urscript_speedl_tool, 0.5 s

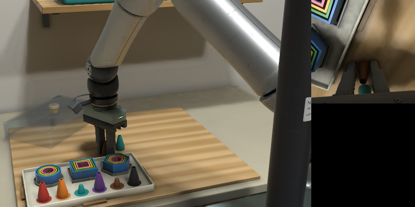R -129 512 1037, 0 100 0, -77 0 64, 23. Base. Camera 537, 0 35 94, 100 0 0

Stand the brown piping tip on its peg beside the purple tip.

speedl(in_tool([0.025, -0.037, -0.098, 0.00, 0.00, 0.00]), a=5)
rq_move(212)
set_base([0.000, 0.000, 0.000])
